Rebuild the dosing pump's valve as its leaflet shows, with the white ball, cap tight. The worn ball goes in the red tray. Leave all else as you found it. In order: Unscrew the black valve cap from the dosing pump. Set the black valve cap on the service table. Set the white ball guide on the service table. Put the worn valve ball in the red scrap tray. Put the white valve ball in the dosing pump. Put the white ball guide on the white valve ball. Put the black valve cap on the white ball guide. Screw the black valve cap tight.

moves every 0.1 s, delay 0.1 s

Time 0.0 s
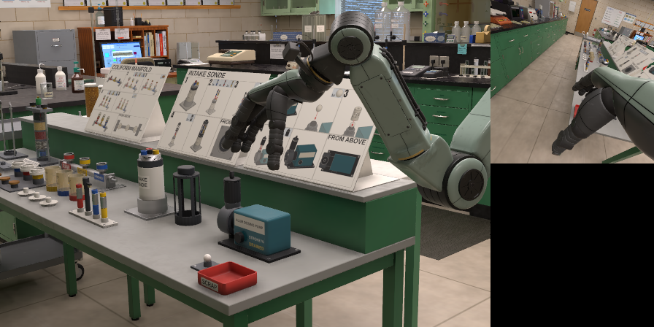C512 R502552541464593489447490584115t519487648i527625649m505626650r484626645e593569548

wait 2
Ri501500500m501500500r500488501
Ri502500500m502500500r500451492
Ri503500500m502500500r502430465
Rm502500500r503439437
Rr504471444
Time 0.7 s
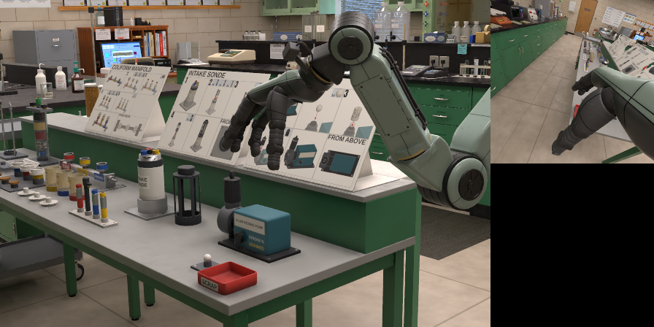C512 R502552541464593488447490584115t519487648i530625649m507626650r483564625e593569548

hold
Rr500500491
hold
R500497500
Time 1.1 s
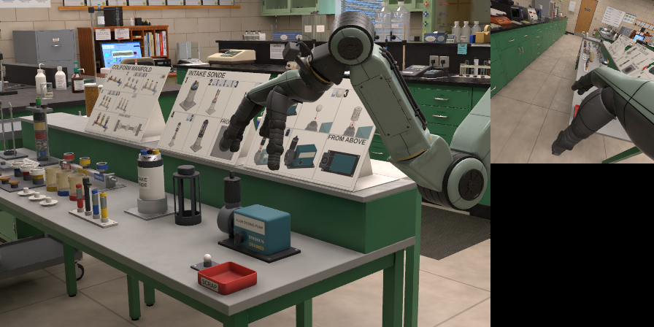C512 R502552541464593488447490584115t519487647i530625649m508626650r487549581e593569548

R500491500e500491500
R500483500e501483500
R501477500e499478500
R501475500e498477499
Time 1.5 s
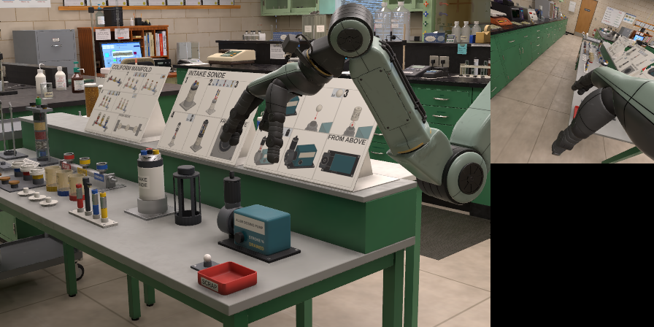C512 R502547541464593489447490584115t519487647i530625649m508626650r487548580e592563548

R500476500e498478499
R499479500e499480500
R500482500e500481500
R500483501e501482501
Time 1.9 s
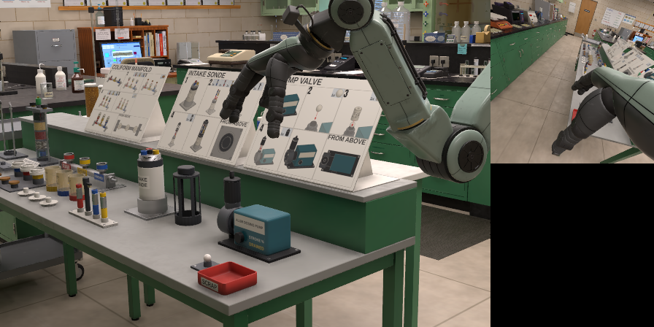C512 R502537540464593489447490584115t519487647i530625649m508626650r487548580e592553548

R500487501e503484502
R500494500
hold
hold
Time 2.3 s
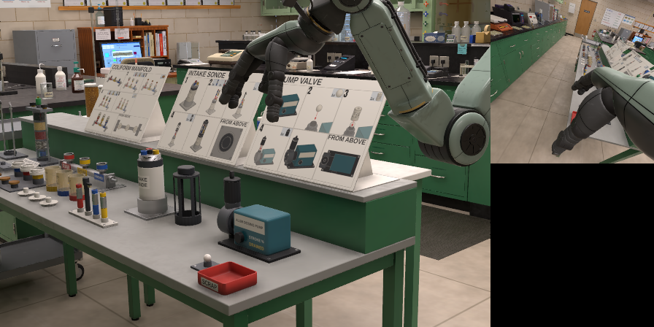C512 R502532541464593488447490584115t519487647i530625649m508626650r487548580e593549548

hold
hold
B501500499
B508500495
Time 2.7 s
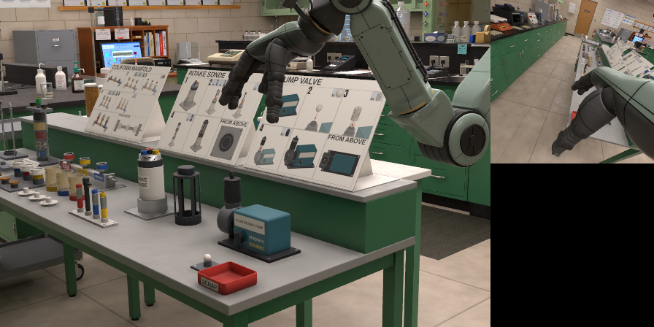C512 R502532541464593489447490584115t519487647i530625649m508626650r487548580e592549548

B521500487
B534499479
R495503505 B543499473
B549499470
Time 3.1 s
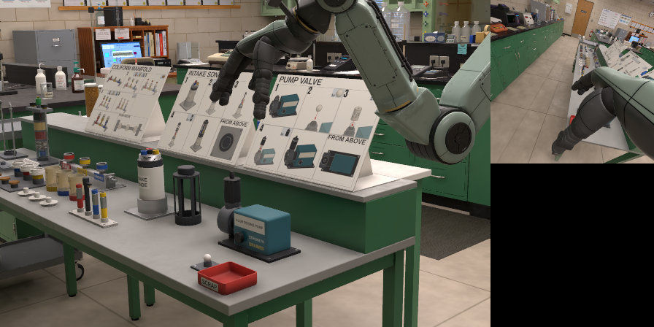C512 R492532554463592491451489587115t519487647i530625649m508626650r487548580e580549560

B551499468
B548499469
B542499473
B533499479
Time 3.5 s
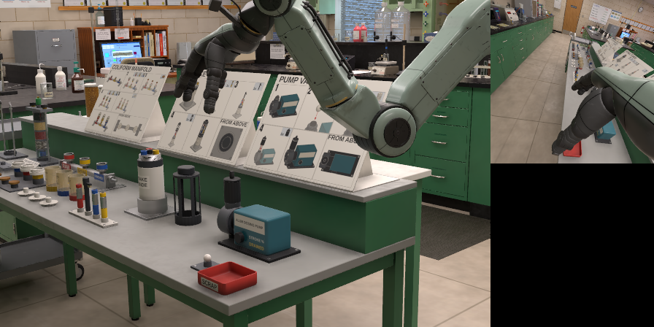C512 R472533583463593494459490591115t519487647i530625649m508626650r487548580e561549580

B520500488
hold
R504497495
hold
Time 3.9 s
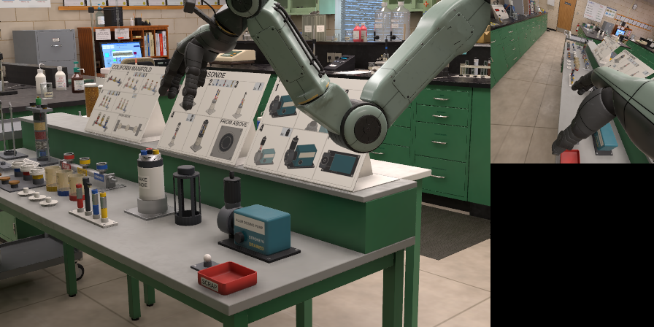C512 R466533594463593494462490592115t519487647i530625649m508626650r487548580e557549585

hold
hold
hold
hold
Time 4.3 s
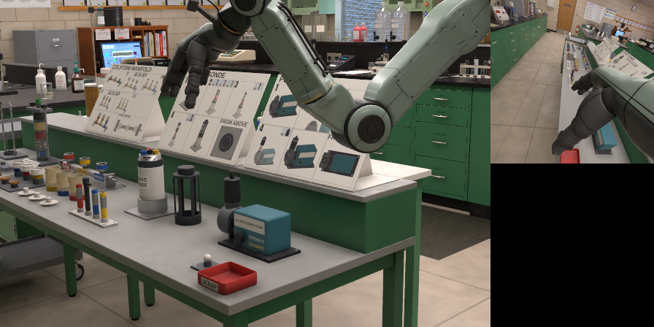C512 R466532593463593495462490592115t519487647i530625649m508626650r487548580e557549585

hold
R502505510500503501500t500502501i500495501m500498500
R501513524500505501500t500506501i500492501m500494500
R502519535500507501500t500509501i500489500m500491500
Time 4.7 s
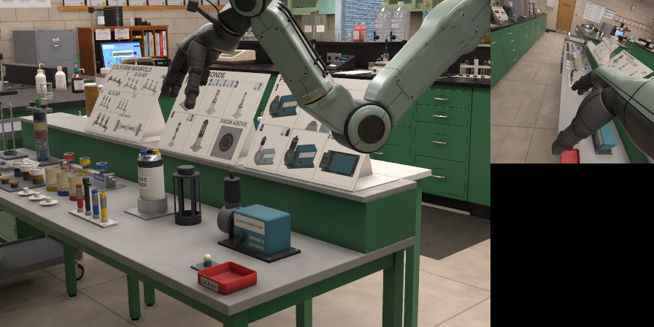C512 R467533594462592496464490593115t519487648i530624649m508625650r487548580e557550585

R503522541500509501500t500511501i500490500m500489500
R505524543500510501500t500509501i500490500m500489500
R506523543501511502500t500506500i500490500m500489500
R506524543501511502500t500504499i500489500m500489500
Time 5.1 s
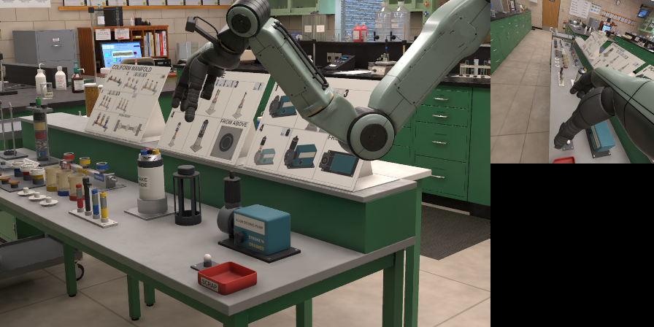C512 R468544614460592501478489597091t520500651i530608650m508611650r487548580e563557595

R507525544500511501500t500502498i500490500m500489500
R509524544500511500500t500506499i500496500m500495500
R510524544500510500500t500508500i500497500m500495500
R511524543499510500500t500510500m500496500
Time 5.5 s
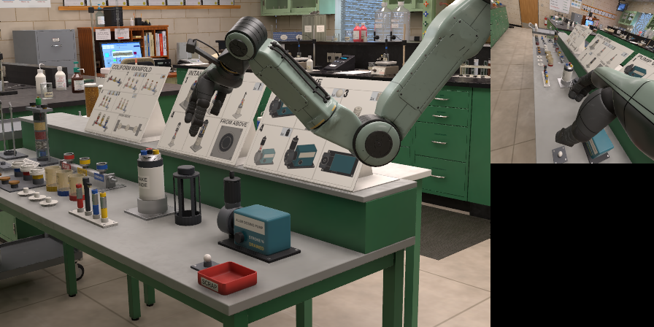C512 R471555634460591508495489599075t520506649i530598650m508601650r487548580e569561603

R512523542499511499500t500503500i500497500m500497500r500500499
R513523542498511495500t500515499i500491499m500492498r500500497
R514523542497511493500t500501500i501500500m500499500r499500500
R514521540495511490500t500501500i500501500r500500501
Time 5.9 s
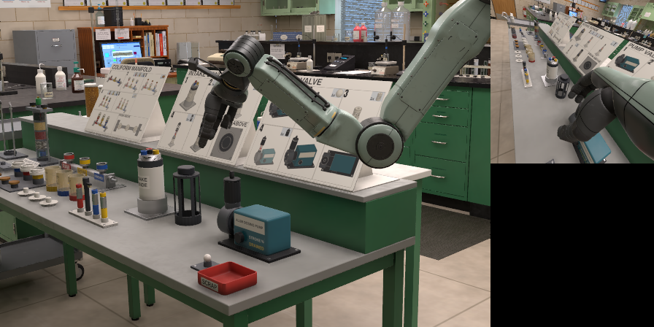C512 R477566653466593511510493599057t520517649i530592650m508594649r487549578e570562611

R514519537494511487500t500497500i500505500
R513516534494510486500
R513516532494509486500
R513516531494509487500
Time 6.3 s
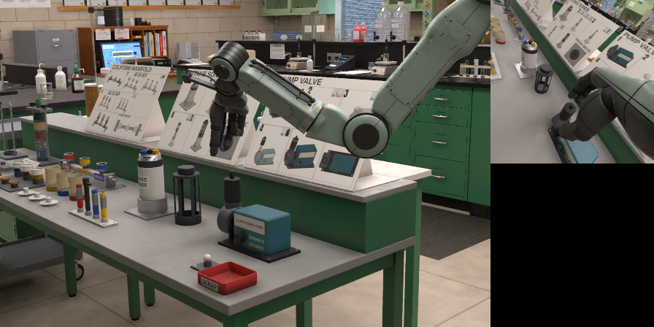C512 R483574668483598507524498597062t520515649i530596650m508596650r487548580e565558617

R512516529495508489500
R511516524497504493500
R508514517
R505508508
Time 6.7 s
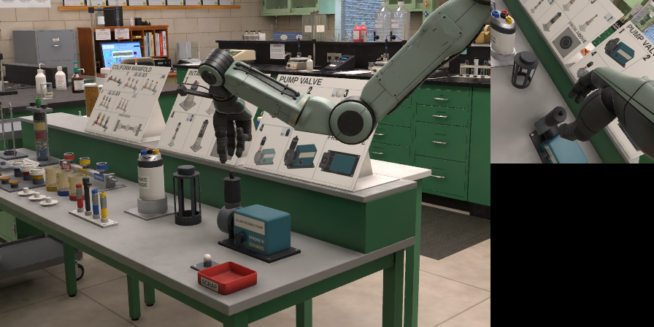C512 R490582681500600500534500594062t520516648i530597650m508596650r487549580e561553626

R502502502
hold
hold
R499504500500504500500t500503500i500498500m500498500
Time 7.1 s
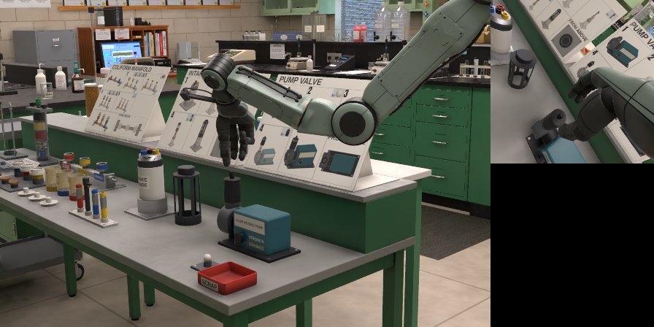C512 R491583682500600500534500594062t520516648i530597650m508596650r487549580e562553626

R500508500500509500500t500501500i500500501m501500500
R499511499501512500500t500509499i500497500m500496499r500500499
R499513499500514499500t500501500i500499500m500499500r499500500
R499515500500515499500t500502500m500499500r499500500
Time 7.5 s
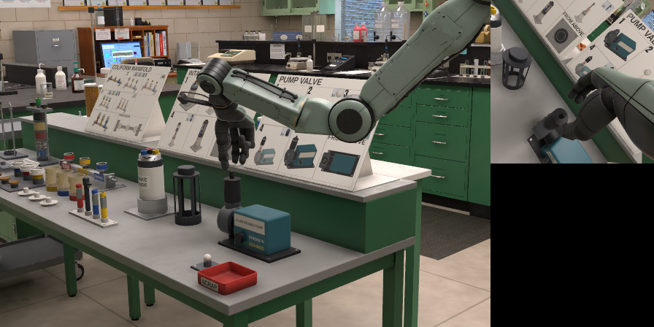C512 R490588682500600501547500588055t520520648i530595650m508594649r487549580e558550627

R498515501500516500500t500509499i500494499m500495499r500500498
R499514500500517500500t500499500i500499500m500499500r501500500
R500512500500517500500t500502500i500498500m500498500
R500512500500516501500t499494501i500501501m500502501r500500501
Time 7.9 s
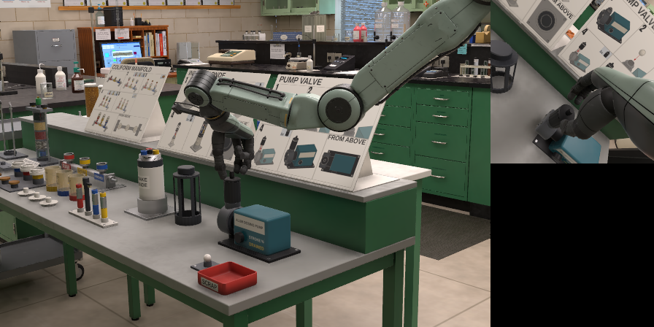C512 R490594682501600501568499573049t520524648i530592649m508591649r487548579e552543629

R500512500500516501500
R500511500500515500500
R500509500499513500500t500499500
R500507500499511500500
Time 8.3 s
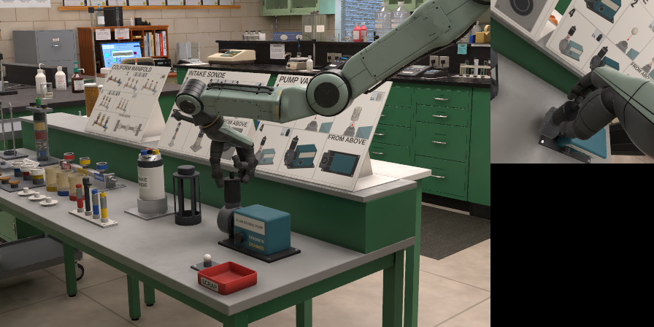C512 R490600682500600501583499555054t519520649i530592650m508593650r487548580e546534633

R500505500500508500500
R500502500
hold
hold
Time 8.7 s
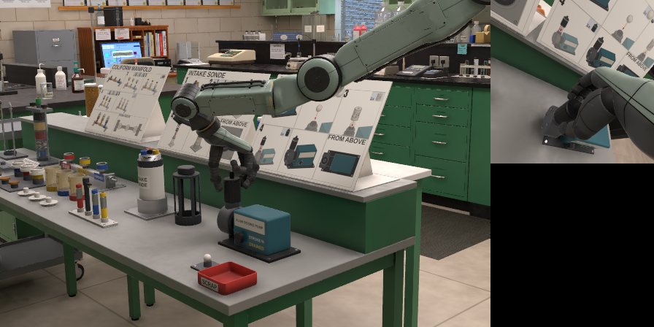C512 R490601682500600501588499547054t519520649i530592650m508593650r487548580e544529634

Rt500502500i500498500m500498500
Rt500505500i500494500m500495500
Rt500509500i500491500m500491500
Rt500511500i500489500m500490500
Rt500510500i500494500m500495500
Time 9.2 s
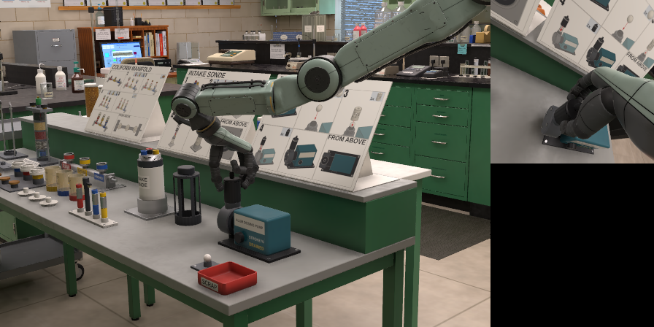C512 R490601682500600500588500547041t519525649i530585650m508586650r487548580e544529634

Rt500500499i500499500m500499500
Rt501514497i499493498m500493497r500500498
Rt503528492i498486496m499486495r500500496
Rt504538487i498481494m499481493
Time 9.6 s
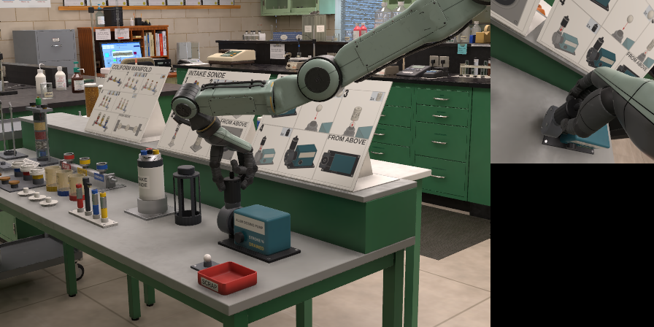C512 R490601682500600500588500547037t519528649i530582650m508584650r487549578e544529634

Rm499482493r500500496
Rt504538487i498480494m500480493r500500497
Rr500500497
Rm500481493r500501497
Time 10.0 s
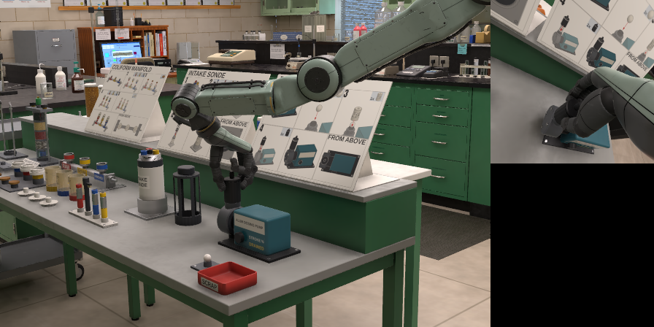C512 R490601682500600500588500547035t520529649i531582650m508583650r487549573e544529634

Rt503534489i497482495m499483494r500501497
R501500500500496500500t502532490i497483495m499484494r500501497
R500500500500490500500t502530491i498484496r500501497
R500500500500482500500t502529491m500485495
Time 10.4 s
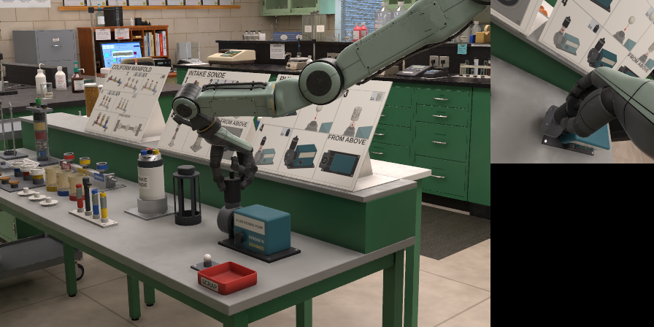C512 R490601682500600500585500553035t521528649i530582650m507583650r487550570e546533633

R500500500500477500500t500529491i499484496m501486495r500501498
R500500501501474500500r500502499
R499500501501472500500t495528492i498485496m501488496
R499500501500469500500
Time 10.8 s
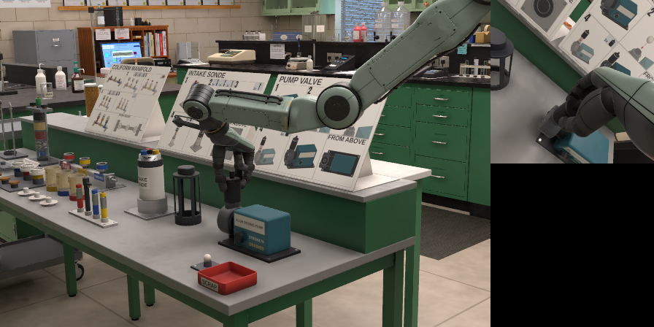C512 R490601682500600500559500580035t524528649i531582650m508582650r487552568e557548628

R499500501500465500500
R500500500501462500500t498527492i498486496
R501500500501461500500
R501500500500461500500i498487496
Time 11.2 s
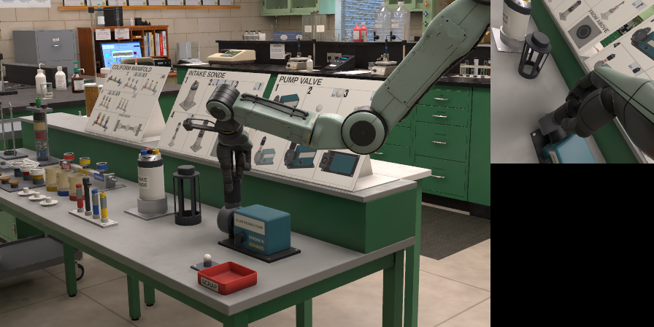C512 R490601682501600501507499600035t519528649i531581650m508583650r487552568e571561623

R501500501500462501500
R501500501500463501500
R501500501500464500500
R501500501499466500500t501529492m499486495
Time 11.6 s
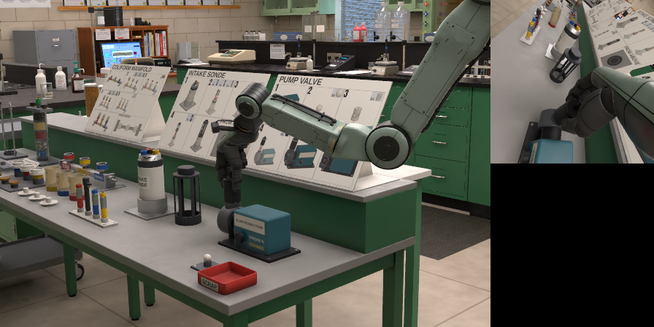C512 R490601682501600501451500587035t519528649i531581650m508583650r487552568e583568624

R501500501499467501500
R501500501499467501500
R501500502499467500500
R501500502499468500500
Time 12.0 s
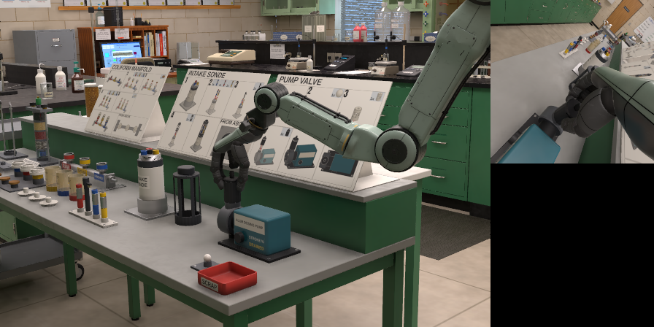C512 R490601681501600501415500552035t519528649i531581650m508583650r487552568e588569627

R501500502499467501500
R501500502499467500500
R500500502499467500500
R500500502499465500500
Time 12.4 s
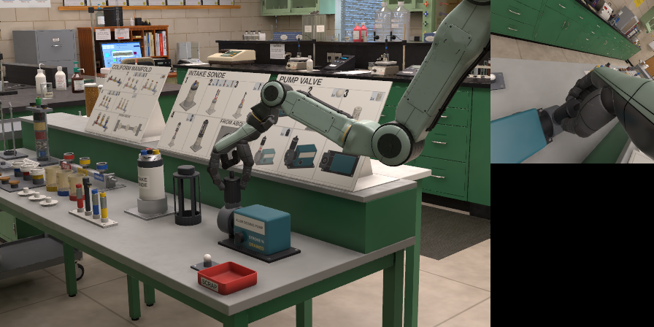C512 R490601681501600502401500510035t519528649i531581650m508583650r487552568e587567633

R500500502499464500500
R500500503498463499500
R500500503499463499500t501529491i498486496
R499500502499464499500
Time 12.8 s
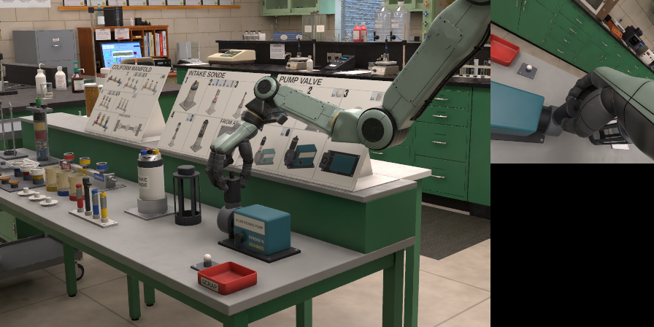C512 R490601681500600502414501449035t520528649i531581650m508583650r487552568e578557646

R499500502499465499500
R499500502499469499500t501531491i497485496m500485495
R499500502499474499500i497484496
R499500502499476499500m500485494
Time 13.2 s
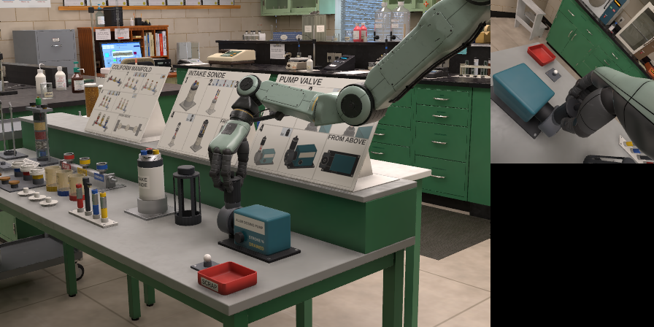C512 R490601682500600501443501418035t520528649i531582650m508583650r487552568e570547653

R499500502500476499500t500526492i498486496m500487495
R499500501500481499500t500511498i499494499m500494499
R499500501500488499500t500499500i500500499m500499500
R499500501500494499500i500501500m500501500
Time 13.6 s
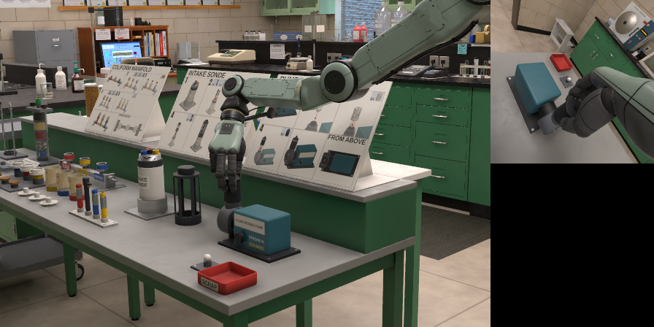C512 R490601682500600501473500404037t522528649i532583650m508584650r487552568e559531659

Rt499499500
Rt499499500i499500500m500501500
Rt499498500i499501500m500502500
Rt499494500i499505500m500505500r500499502
Rt499496500i499506500m500506500r500497507
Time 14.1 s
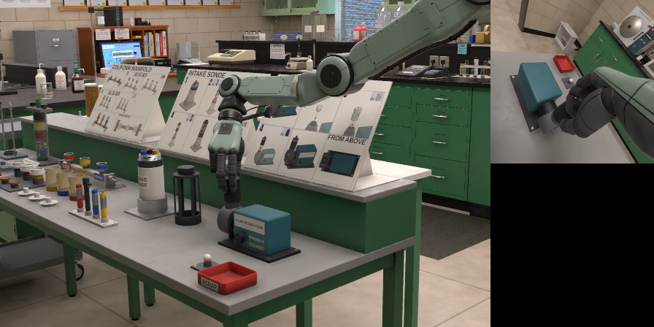C512 R490601682500600501474501403044t521525649i531587650m508587650r487552568e558530660

Rm500503500r500497508
Rt499500500i500501500r500498508
R501499499500504500500r500499505
R501499500499509500500r500500503
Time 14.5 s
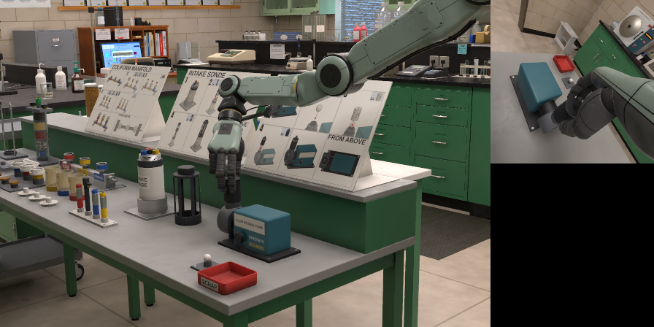C512 R490601682500600501472501404050t520522649i531591650m508591650r487549578e559531659

R500500500499515500500r500500502
R500500500500521500500
R501501500500524500500
R501500500500525500500
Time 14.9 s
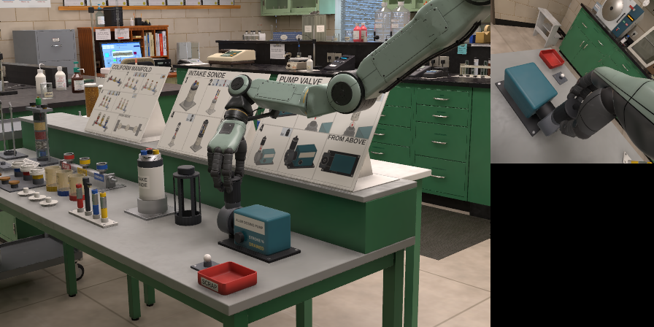C512 R490601682501600500445500416049t520522649i531590650m508591650r487549579e567543655

R500500499500528500500
R500501499500532501500
R500501500500535501500
R500500500500536500500
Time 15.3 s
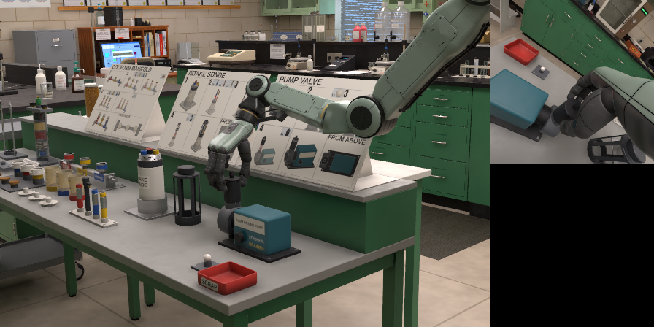C512 R490601682500600500412500452049t520522649i531590650m508590650r487549579e578557646

R500500499501537500500
R500501499501537500500
R500501500501535500500
R500500500501534500500
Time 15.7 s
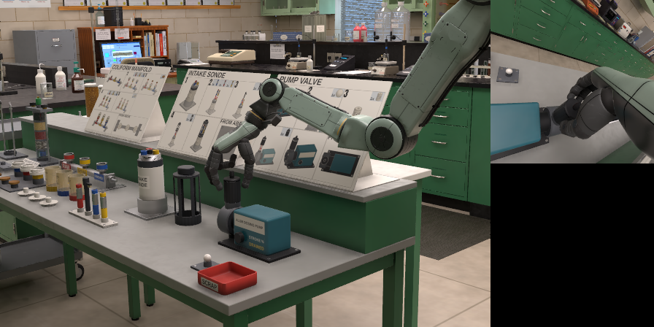C512 R490601682500600500400501506049t520522649i531590650m508590650r487549579e586566635

R500500500501533500500
R500501500501533500500
R499501499501533500500
R499501499501533500500
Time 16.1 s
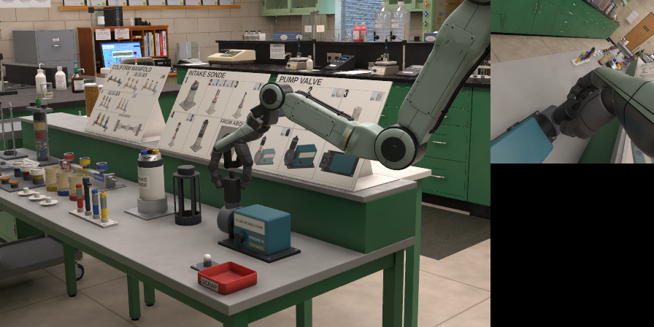C512 R490601682500600499416500555049t520522649i531590650m508590650r487549579e588569627

R500500500501533499500
R500500500500533499500
R499500500500534499500
R499501499501536499500
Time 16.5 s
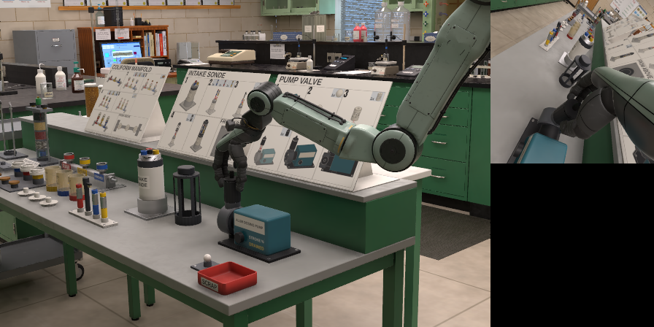C512 R490601682499600499455500589049t520522649i531590650m508590650r487549579e583568624

R499501499501537498500
R499500500500537498500
R500500500500538499500
R500500500500539499500
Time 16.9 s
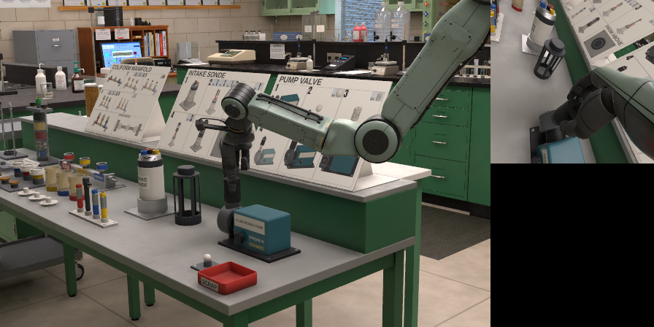C512 R490601682499600500511501599049t520522649i531590650m508590650r487549579e571561624

R500499500500537498500
R500499500500535498500
R500499499500532499500
R500499499500528499500
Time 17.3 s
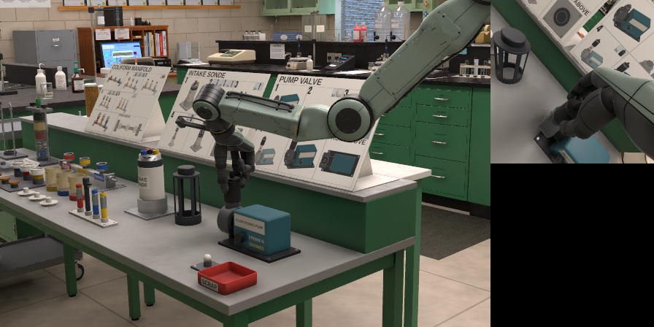C512 R490601682499600500561500579049t520522649i531590650m508590650r487549579e557548628

R500499500499524499500
R500499501499523499500
R500499501500520499500t500504500i500495500m500496500
R500499500500514500500t500507500i500492500m500492500
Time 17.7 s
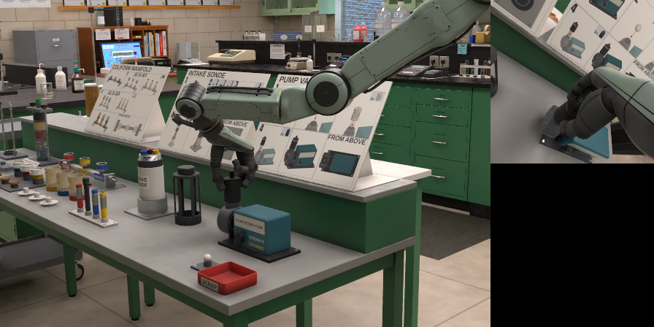C512 R490601682501600501585499553048t520523649i531589650m508590650r487549579e546533633

R500499499499508500500t500510500i500494500m500489500
Rt499500500i500494500m500494500
R500499500500498500500t500506499i499495499m500497499
R501500500500493500500t502520495i499488497m500491496r500500497
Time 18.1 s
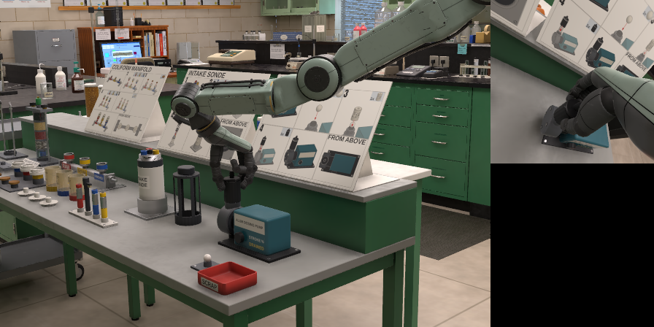C512 R490601682501600500588499548039t519525649i531584651m508583651r487549579e544530634

R500500500500486500500t503533490i498484495m500486494
R499500500500479500500t503534489i498483495m500485494r500500496
R500499500500476501500t503535489i497482495m500484494r500500497
R500499500500475501500t503537488i497480494m499482493r500500497
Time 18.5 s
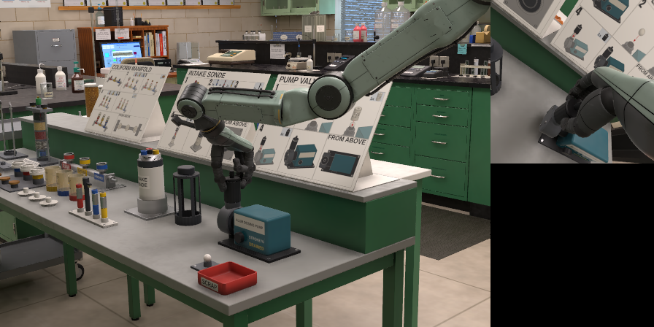C512 R490601682500600500571500571036t520528649i531583650m508582650r487549575e552543630

R500499500500472500500t503538487r500500497
R500499500500467500500t502536488r500501497
R500499500501464500500t502533489i498482495m501485494r500501497
R501499500501463501500t502531490i498483495r500501497
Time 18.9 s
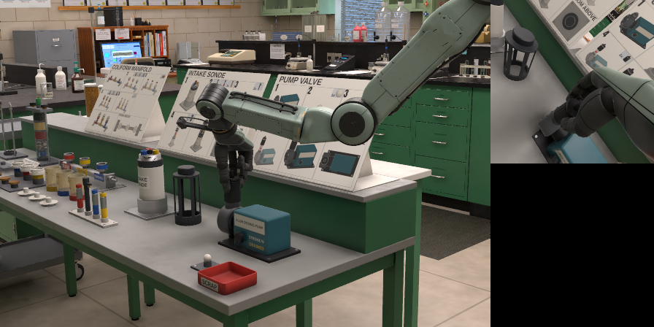C512 R490601682501600500529500596035t520528649i531583650m507582650r487550572e566557625

R501499500500462501500t502530491m501486495r500501497
R500499500500462500500t501529491i498484496r500501497
R500499500500462500500m499487495r500501498
R500499500500463501500t501528492i498485496r500501499
